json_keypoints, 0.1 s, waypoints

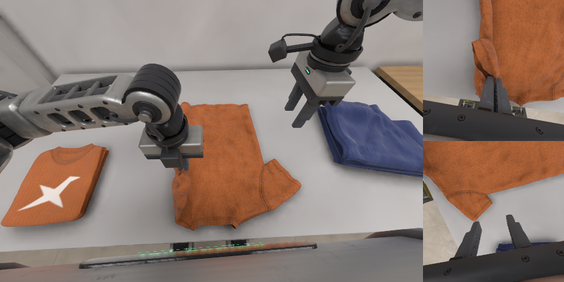R 358 -216 1013, -1 1 -100, 100 -4 -1, 45. L 287 52 929, 0 -4 -100, -5 -100 4, 2. Base. Head -4 55. Camera 112 -5 1274, 57 -4 -82, -7 -100 0
{"right": {"points": [359.0, -216.8, 1132.5, 325.9, -214.4, 1012.7, 390.6, -217.0, 1012.3]}, "left": {"points": [287.1, 55.9, 1049.4, 286.1, 40.4, 929.9, 287.3, 62.8, 929.1]}, "base": [0.0, 0.0, 0.000], "head": [-0.069, 0.959]}

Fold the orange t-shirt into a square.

{"right": {"points": [358.8, -216.8, 1132.2, 325.8, -213.8, 1012.4, 390.5, -216.4, 1012.0]}, "left": {"points": [284.6, 11.3, 1038.5, 284.6, 13.8, 918.1, 285.2, 34.2, 920.3]}, "base": [0.3, 0.0, 0.000], "head": [-0.069, 0.957]}
